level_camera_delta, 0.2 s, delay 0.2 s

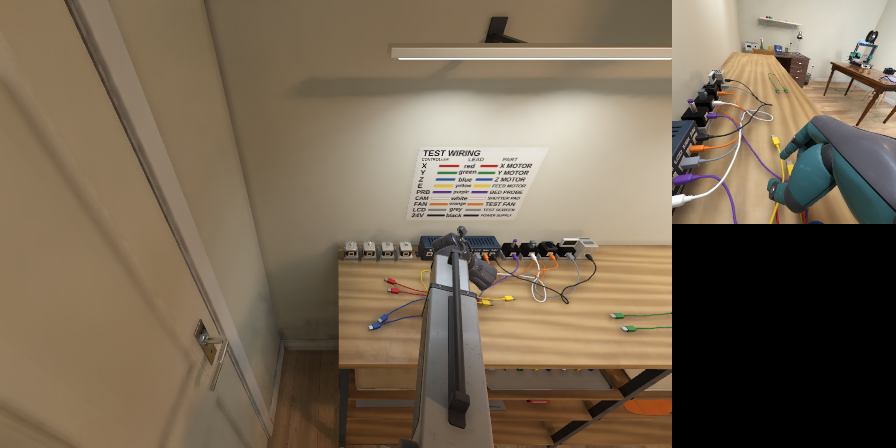R 469 753 646, 26 87 43, 85 1 -53, 14, tips 15 24 122, 15 70 123, 7 37 87, -9 31 78, -18 32 71. Base. Camera 1704, 0 64 77, 100 0 0

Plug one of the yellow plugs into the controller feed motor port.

R538511489499549500501t500499500i500500500m500500500r500500500l501500500 B500500500
